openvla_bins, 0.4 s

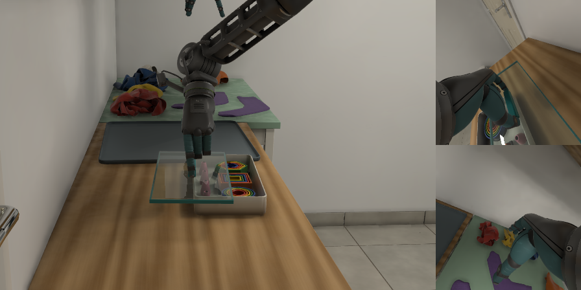R -43 -450 1938, -3 96 27, -99 -7 15, 96, tips 15 -12 123, 21 106 124, 4 106 125, -13 107 122. L -53 41 1161, -2 96 27, -5 -27 96, 43, tips 15 -7 125, 16 -85 126, 7 -45 63, -10 -43 56. Base. Camera 447, 2 -96 -27

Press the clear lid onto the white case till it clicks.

128 128 128 128 128 128 255 128 128 128 128 128 128 128 128 128 128 128 128 165 116 172 129 126 128 75 128 128 128 128 128 128 128 128 128 128 128 128 128 128 128
